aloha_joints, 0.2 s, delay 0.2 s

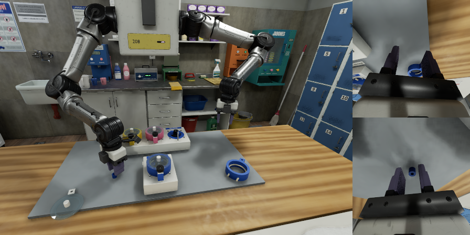R joints 31 27 -60 83 41 -80 96, 468 -167 50, 0 0 -100, 77 64 0, 31. L joints 52 71 -97 121 54 -62 35, 315 348 150, 0 0 -100, 42 91 0, 50. Torso joints 573. Base. Camera 1000 -37 504, -89 18 -42, 19 98 2
[0.907, 1.235, -1.697, 2.112, 0.938, -1.076, 0.620, 0.53, 0.547, 0.472, -1.053, 1.442, 0.712, -1.391, 1.682, 0.33, 0.573, 0.000, 0.000, 0.000]

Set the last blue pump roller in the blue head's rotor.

[0.907, 1.235, -1.697, 2.112, 0.938, -1.076, 0.620, 0.53, 0.537, 0.452, -1.057, 1.383, 0.700, -1.349, 1.661, 0.33, 0.573, 0.000, 0.000, 0.000]
